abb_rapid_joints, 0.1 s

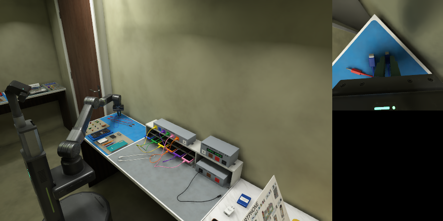R joints -34 66 30 5 70 -18, 740 394 16, 17 20 -97, 77 -64 0, 11. Torso joints 324. Base. Camera -312 -1365 1013, 64 64 -43, 71 -71 1
MoveAbsJ [-33.5,66.1,29.5,4.7,69.8,-17.6], vmax, fine, tool0;
g_MoveTo 11.2;
Set_torso [324.1];
Set_base [0.0,0.0,0.0];

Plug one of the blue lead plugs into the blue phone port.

MoveAbsJ [-33.5,64.3,28.4,4.2,73.1,-16.6], vmax, fine, tool0;
g_MoveTo 0.0;
Set_base [0.1,-0.1,0.0];
